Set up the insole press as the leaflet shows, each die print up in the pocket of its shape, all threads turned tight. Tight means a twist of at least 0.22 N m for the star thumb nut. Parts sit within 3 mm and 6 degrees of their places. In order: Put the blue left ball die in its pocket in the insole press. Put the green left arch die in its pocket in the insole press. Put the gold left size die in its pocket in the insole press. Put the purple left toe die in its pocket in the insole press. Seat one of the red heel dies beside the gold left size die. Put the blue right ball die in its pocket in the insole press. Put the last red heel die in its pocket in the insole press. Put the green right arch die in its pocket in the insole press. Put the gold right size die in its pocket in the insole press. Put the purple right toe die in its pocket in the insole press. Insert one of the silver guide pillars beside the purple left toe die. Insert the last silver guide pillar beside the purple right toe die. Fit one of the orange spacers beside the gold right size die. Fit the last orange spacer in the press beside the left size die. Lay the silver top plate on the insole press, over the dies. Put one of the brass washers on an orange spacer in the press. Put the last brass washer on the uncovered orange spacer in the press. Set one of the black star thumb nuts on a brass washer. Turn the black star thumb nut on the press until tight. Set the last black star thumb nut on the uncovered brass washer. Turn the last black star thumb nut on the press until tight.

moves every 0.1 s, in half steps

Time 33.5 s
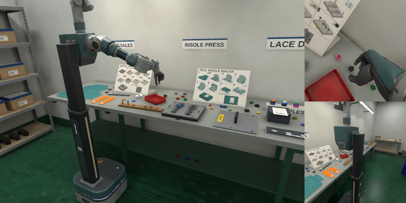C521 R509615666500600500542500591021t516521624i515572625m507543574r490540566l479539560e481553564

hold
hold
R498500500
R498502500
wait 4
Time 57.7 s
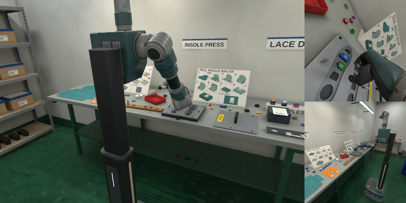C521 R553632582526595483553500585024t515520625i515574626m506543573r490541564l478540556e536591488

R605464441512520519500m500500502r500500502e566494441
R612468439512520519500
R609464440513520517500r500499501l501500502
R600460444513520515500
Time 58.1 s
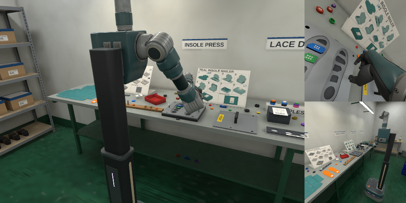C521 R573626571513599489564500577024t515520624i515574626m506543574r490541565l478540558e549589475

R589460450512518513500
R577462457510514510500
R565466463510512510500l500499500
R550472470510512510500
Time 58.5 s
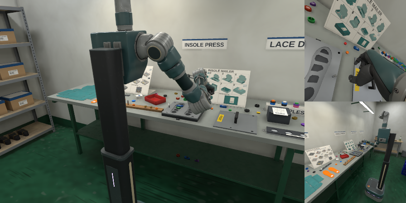C521 R590618562503600497572500569024t515520624i515574626m506543574r490540566l479539559e556587467

R538478478507510506500
R524484485503506503500
hold
R500498498
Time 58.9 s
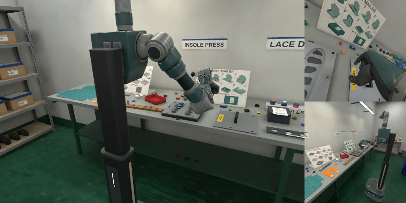C521 R596615559500600500575500566024t515520624i515574626m506543574r490540566l479539559e558586464

hold
hold
B501498500
B504493500
B508486500
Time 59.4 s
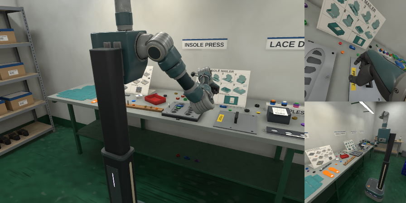C521 R597615559500600500575500566024t515520624i515574626m506543574r490540566l479539559e559586464

B513479500
B517472500
B521466501
B524461501
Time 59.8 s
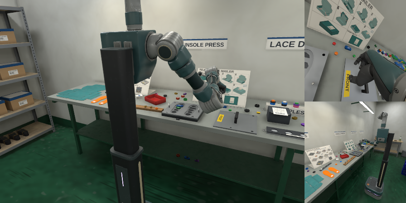C521 R610616559500600500575500566024t515520624i515574626m506543574r490540566l479539559e572586465

B527457501
B529453500
B530451500
B531450500
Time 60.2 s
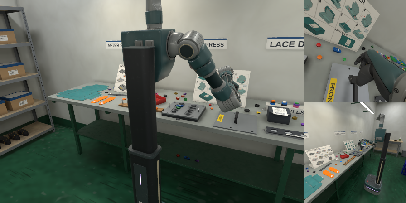C521 R633615561500600500575500566024t515520624i515574626m506543574r490540566l479539559e594586466

B531450501
B531450501
B529452501
B528455500
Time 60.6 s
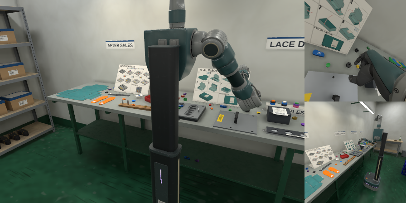C521 R657615562500600500575500566024t515520624i515574626m506543574r490540566l479539559e619586468

B525459500
B523463500
B519469501
B515475501
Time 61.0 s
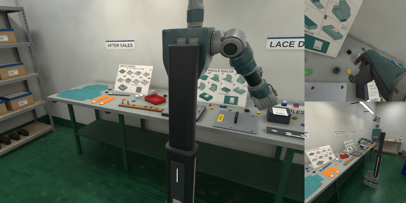C521 R676615564500600500575500566024t515520624i515574626m506543574r490540566l479539559e637586469

B511482501
B507489500
hold
hold
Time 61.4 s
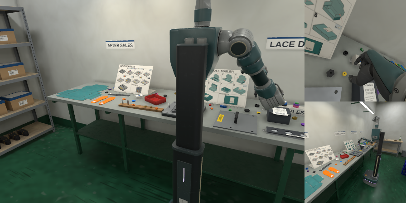C521 R682615564500600500575500566024t515520624i515574626m506543574r490540566l479539559e644586469

R499498496 B500500500
R515502487502502500500
R539506472503506503500
R566506453508514508500
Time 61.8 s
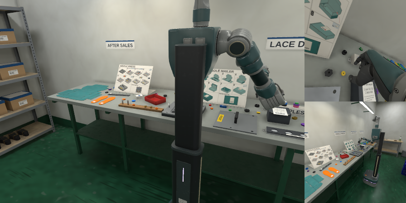C521 R685616561499600501576500565024t515520624i515574626m506543574r490540566l479539559e645585467

R585504439512520511500
R602498434514524509500
R608496438513524507500
R613498441513524507500
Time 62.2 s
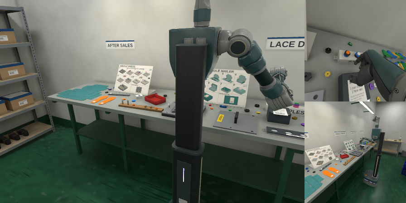C521 R706616548493599511585500552024t515520624i515574626m506543574r490540566l479539559e648583459

R612504445513522507500
R608518448513520505500
R594534453513518505500
R563550467510512502500
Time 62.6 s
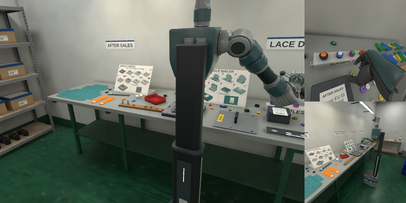C521 R726620539490597520591501540024t515520624i515574626m506543574r490540566l479539559e653579459

R532558483506508501500
R510556494
R500548498
R496540499
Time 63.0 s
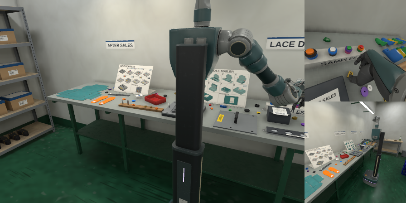C521 R733633536490596524593501536024t515520624i515574626m506543574r490540566l479539559e652579462

R498532500
R498518500
R496506499
hold
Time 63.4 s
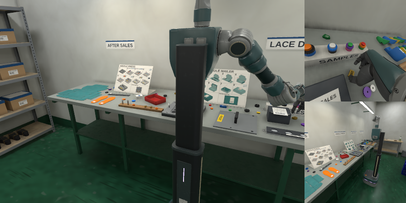C521 R734637536490596524593501536024t515520624i515574626m506543574r490540566l479539559e652580463

hold
hold
hold
R499512496
R499526494
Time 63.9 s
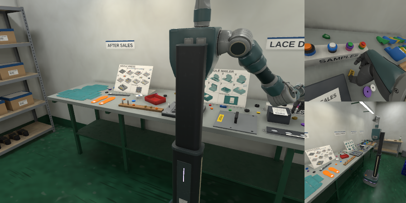C521 R734638535490596524593501536024t515520624i515574626m506543574r490540566l479539559e651580463

R499534494
R499532496
R497528497
R497522497t500503500i500496500
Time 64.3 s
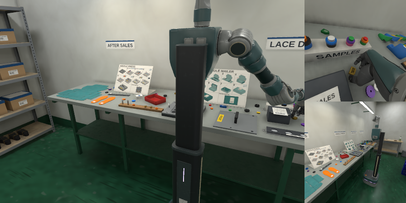C521 R734646535490596524593501536024t515520624i515574626m506543574r490540566l479539559e651580466

R497512497t500508500i500491500
R496502499500498498500t500503500i500496500
R496498499t501506499i501493498m500500499
Rt500501500i500496500m500501500
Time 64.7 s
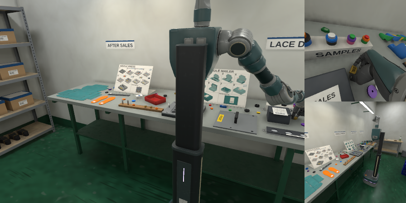C521 R734648535490597524593500537015t515525624i515567625m506543574r490540566l479539559e651580466

Rt500503500i500498500
Rt500504499i500496499
Rt501511498i501490497m500500497r500501498l500501498
R496494499t501516496i502485495r500500497l501500497
R496474499m500500497r500500497l501501497
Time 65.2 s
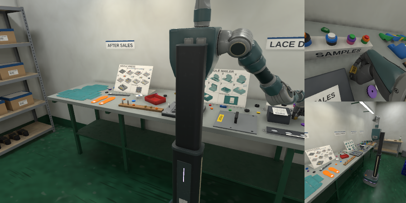C521 R734647535490597524593500537012t515527624i515565625m506544571r490540563l479539557e651580466

R496448499t501516495i502483495m500500497r500500497l501501497
R496412499500496500500i502484495m500500497r500500497
R493386496500488500500m500500497r500500497l500500498
R480372496500474500500m500500497r500500497l500500498
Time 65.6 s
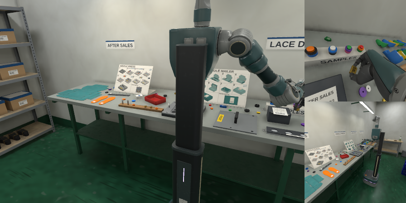C521 R733628534489597524591500542012t515528624i515565625m507544568r491540560l479540554e653579460

R462380498500458502500
R430412503500442502500m500500497r500501498l500501498
R395450510500430500500
R372480515500430500500
